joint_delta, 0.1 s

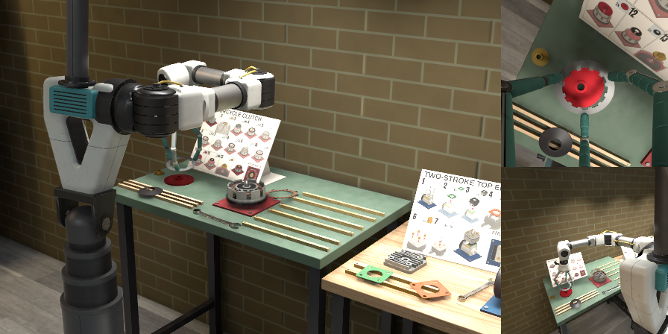R joints 94 14 -90 84 -101 84 -10, 577 93 69, 16 5 -99, -15 -99 -7, 82, tips 0 -46 199, 42 24 199, -42 25 199. Torso joints 261. Camera -1306 -1213 827, 83 46 -32, 48 -88 -1

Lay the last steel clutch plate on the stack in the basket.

R536639509723420471625485t500511499i485491498m516490498
